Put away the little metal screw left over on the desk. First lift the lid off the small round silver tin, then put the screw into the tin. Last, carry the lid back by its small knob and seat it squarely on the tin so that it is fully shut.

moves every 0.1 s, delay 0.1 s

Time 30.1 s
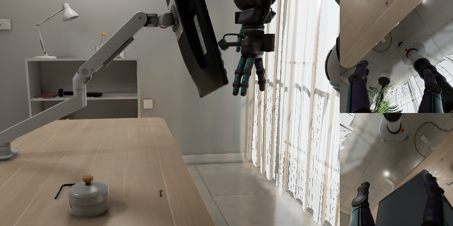C510 R553495472500600500437500422083t500450596i508549597m492549597e609448477 L538515402500600500563500578083t500550596i508451597m492451597e582440412

hold
L494502500500499501500t500496500i500504500m500504500
L484505500501497502500t500493500i500507500m500507500
L472509501502494504500t500490500i500510500m500510500
L461513501503492506500t500490500i500510500m500510500
L455516502503491507500t500491500i500511500m500511500
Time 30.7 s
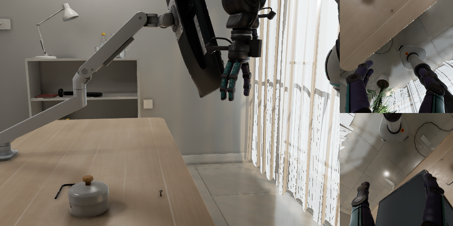C510 R553495472500600500437500422083t500450596i508549597m492549597e609448477 L527519402495600502557501582067t500540596i508461597m492461597e572441411

L452517502503491507500t500493500i500511500m500511500
L451517501503490507500t500494500i500511500m500511500
L451517501504490508500t500495500i500511500m500511500
L451517501504490508500t500494500i500506500m500506500
L451516502503490508500t500493500i500505500m500505500
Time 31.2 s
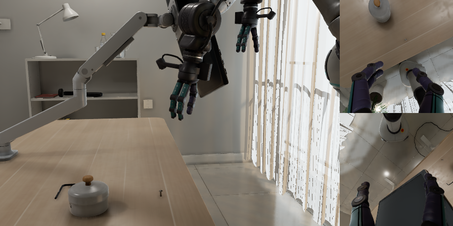C510 R553495472500600500437500422083t500450596i508549597m492549597e609448477 L501528403481598506541502591043t500530596i508476597m492476597e550450409

L451516502503490507500t500492500i500504500m500504500
L451517502503490507500t500497500i500502500m500502500
L454516501503490508500t500491498i500511498m500511498
L458515501504490509500t500498500i500501500m500501500
L463518502503492507500t500494499i500503499m500503499
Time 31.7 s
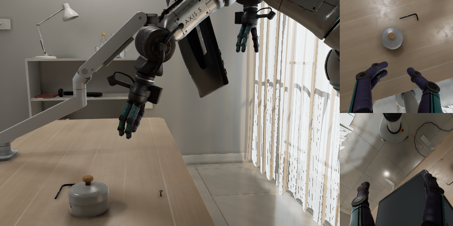C510 R553495472500600500437500422083t500450596i508549597m492549597e609448477 L475537405467594507523501597026t500520596i508484596m492484596e536466408

L468523502502496504500t500500501i500496500m500496500
L476523502
L485519502500499501500t500501500
L492513501
L496508501500500500500
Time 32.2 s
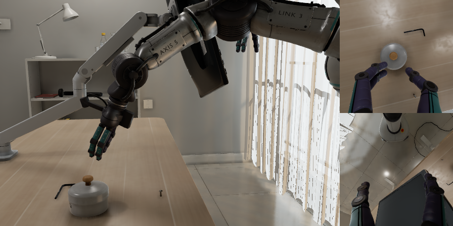C510 R553495472500600500437500422083t500450596i508549597m492549597e609448477 L464547406463593507519500598029t500520596i508480596m492480596e529481407

L498504500
L499501500
L500500500
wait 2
L500501500
L496508499
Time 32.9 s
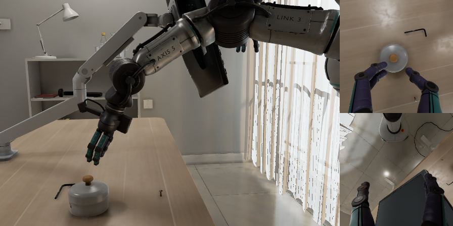C510 R553495472500600500437500422083t500450596i508549597m492549597e609448477 L463549406463593507519500598029t500520596i508480596m492480596e528483407

L492516498
L491519498
L493517500
L494514500
L495512500
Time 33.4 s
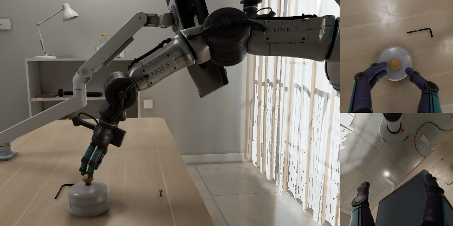C510 R553495472500600500437500422083t500450596i508549597m492549597e609448477 L460556405463593507519500598029t500520596i508480596m492480596e526492404

L497507500
hold
hold
Lt500498500i500501500m500501500
Lt500495500i500504500m500504500
hold
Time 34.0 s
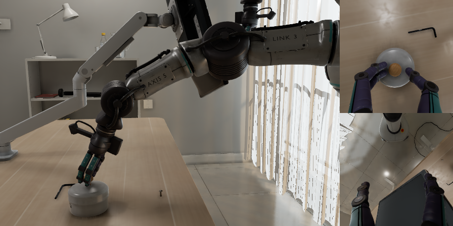C510 R553495472500600500437500422083t500450596i508549597m492549597e609448477 L459559405463593507519500598028t500519596i508480596m492480596e526498403

Lt500495500i500504500m500504500
Lt500495500i500504500m500504500
Lt500495500i500504500m500504500
Lt500495500i500504500m500504500
Lt500501500i500504500m500499500
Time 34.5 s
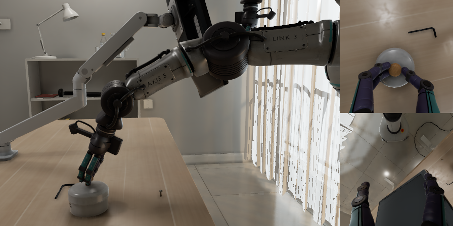C510 R553495472500600500437500422083t500450596i508549597m492549597e609448477 L459559405463593507519500598017t500513597i508487597m492485597e526498403

Lt500495498i500502499m500503499
Lt500487494i500508497m500510497
Lt500484493i500510496m500512496
hold
L500499500i500510497m500512496
L500494500i500511496
L500488500t500486493m500513495
L501483500
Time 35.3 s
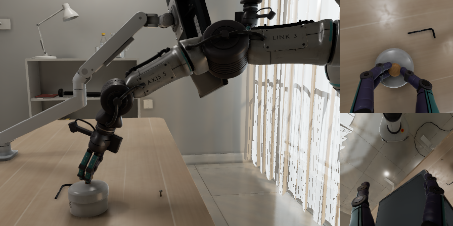C510 R553495472500600500437500422083t500450596i508549597m492549597e609448477 L459558405463593507519500598013t500511596i508487596m492486597e526497403

L501481500t500485493i500511496
L500487500t500485492m500513495
Li500512495
L500499499
hold
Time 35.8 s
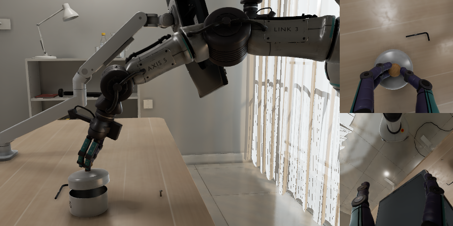C510 R553495472500600500437500422083t500450596i508549597m492549597e609448477 L459552406463593507519500598012t500510595i508488596m492486596e526491404

L502499499t500487494i500510496m500511496
L512500496501500501500
L524500491502500503500
L537500486502500504500
L545501483502499504500
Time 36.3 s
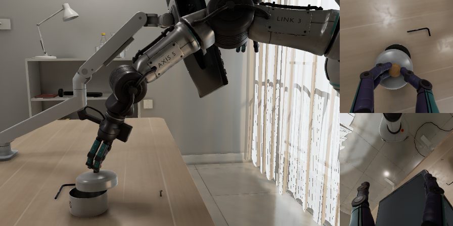C510 R553495472500600500437500422083t500450596i508549597m492549597e609448477 L465552403460591509519499598012t500511596i508488596m492486596e527483404

L546510484503500503500
L540519488502501502500
L524525494501501501500
L508527498500500501500
L501523499
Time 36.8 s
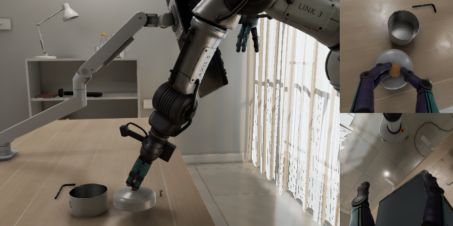C510 R553495472500600500437500422083t500450596i508549597m492549597e609448477 L483561397456589512519496598012t500511596i508488596m492486596e528476379

L500516499t500490496i500507498m500509498
L500508499t500497499i500503499m500503499
Lt500501500i500499500m500499500
hold
Li500499500m500499500
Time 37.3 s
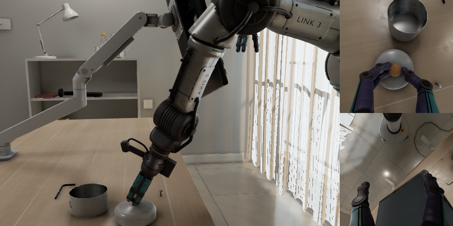C510 R553495472500600500437500422083t500450596i508549597m492549597e609448477 L483566396456589512519496598016t500513596i508486596m492485597e527480378

Lt500501500
Lt500503500i500497500m500497500
Lt500504500i500496500m500496500
Lm500497500
Lt500503500i500499500m500499500
Lm500501500
Lt500502500i500499500
hold
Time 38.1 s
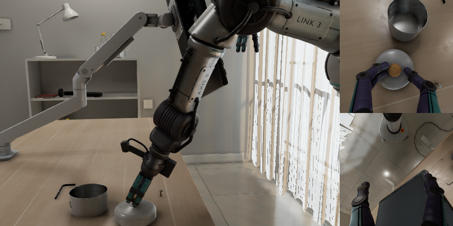C510 R553495472500600500437500422083t500450596i508549597m492549597e609448477 L483566396456589512519496598025t500518596i508482596m492482597e527480378

hold
L501489501
L502479503500500499500t500498500i500501500m500501500
L504480507499501497500t500495500i500504500m500505500
L506487511498501493500
L508493518497501489500t500499500i500502500m500501500
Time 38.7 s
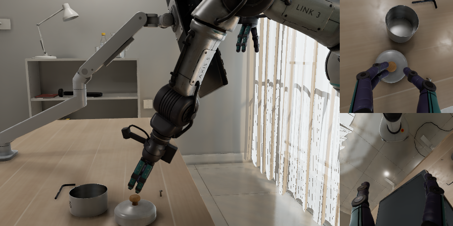C510 R553495472500600500437500422083t500450596i508549597m492549597e609448477 L484559398459590512520496598021t500516596i508483596m492484597e529473382

L511496525496502486500t500494498i500504499m500504499
L513498529495502485500t500499500i500501500m500501500
L513499529495502484500t500498500i500501500m500502500
L513501527495502484500t500502501m500500501
L512502524495502485500
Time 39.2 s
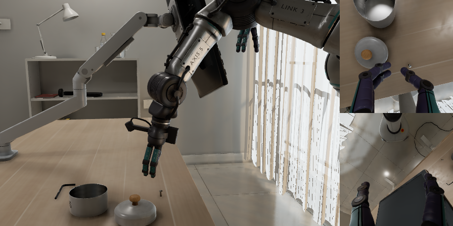C510 R553495472500600500437500422083t500450596i508549597m492549597e609448477 L491558413487599504522499597015t500513596i508486596m492487597e535476418

L510506519497502488500
L508510514498501492500
L504514509499500496500
L502515505
L501511502
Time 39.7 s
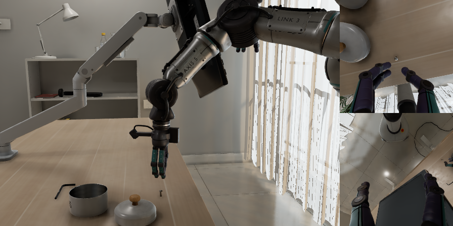C510 R553495472500600500437500422083t500450596i508549597m492549597e609448477 L495564420500600500524500597016t500514596i508486596m492487597e536484423

L501506500
L501503500
L500501500
hold
hold
hold
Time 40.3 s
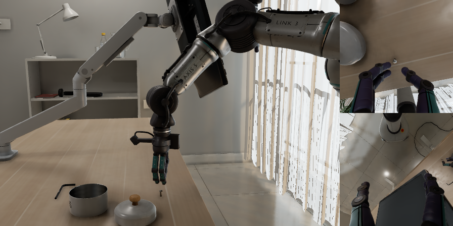C510 R553495472500600500437500422083t500450596i508549597m492549597e609448477 L495566420500600500524500597016t500514596i508486596m492487597e536485423

L499509500
L498518499500501500500
L499519499
L500515500
L500509500
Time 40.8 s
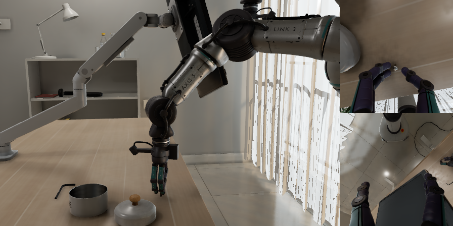C510 R553495472500600500437500422083t500450596i508549597m492549597e609448477 L495572420500600500525500597016t500514596i508486596m492487597e534490422

L500503500
hold
Lt500498500m500503500
Lt500495500i500504501m500506500
Lt500495500m500506500
Lt500495500i500504500m500506499
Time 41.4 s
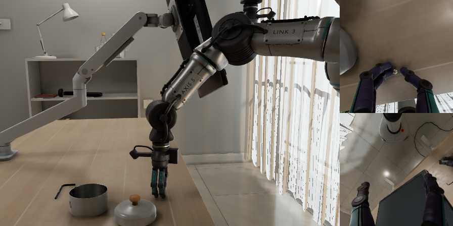C510 R553495472500600500437500422083t500450596i508549597m492549597e609448477 L495574420500600500525500597009t500510596i508488597m492491597e534492422

Lt500495500i500506500m500507500
Lt500495500i500506500m500506500
L500499500t500495500i500505500
L500494500i500506500
L500488500t500496498i500504498m500504498
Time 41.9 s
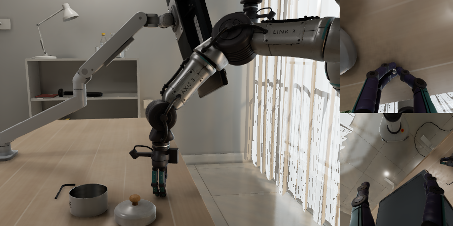C510 R553495472500600500437500422083t500450596i508549597m492549597e609448477 L494573420500600500525500597000t500504597i508495597m492498598e534491422

L501480500t500492496i500506497m500507496e505486505
L501475500t500493497m500506497
L500476500t500493497m500506497
L500482500
L500490500
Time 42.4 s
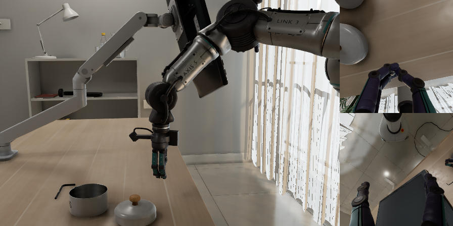C510 R553495472500600500437500422083t500450596i508549597m492549597e609448477 L495562420500600500525500597000t500501595i508498596m492499597e537483423

L500496499t500495497
hold
hold
L489495496
L479491492
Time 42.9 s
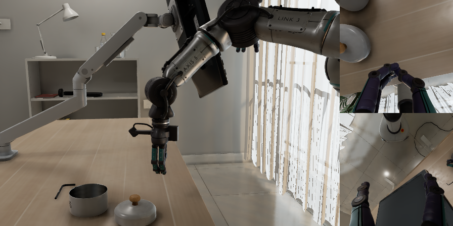C510 R553495472500600500437500422083t500450596i508549597m492549597e609448477 L494561419500600500525500597000t500501595i508498596m492499597e537482423

L475493489501499505500
L473496488502498511500
L469498487503498515500
L463500485504499517500
L460500483504499518500
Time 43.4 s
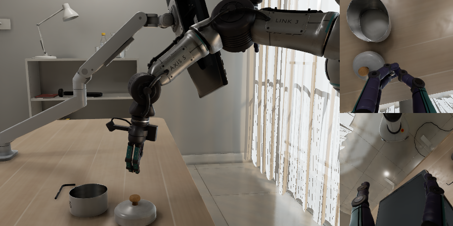C510 R553495472500600500437500422083t500450596i508549597m492549597e609448477 L476558413480598504522500597000t500501595i508498596m492499597e531486415

L461500483504498518500
L466500486503498516500
L472501488503498514500
L481504492502499509500
L490507496501500504500
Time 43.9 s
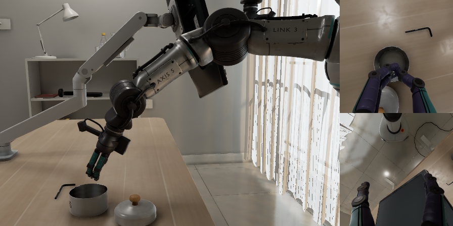C510 R553495472500600500437500422083t500450596i508549597m492549597e609448477 L460559406456589509519500598000t500501595i508498596m492499597e527491406

L496507498500500502500
L498504499
L499502500
hold
hold
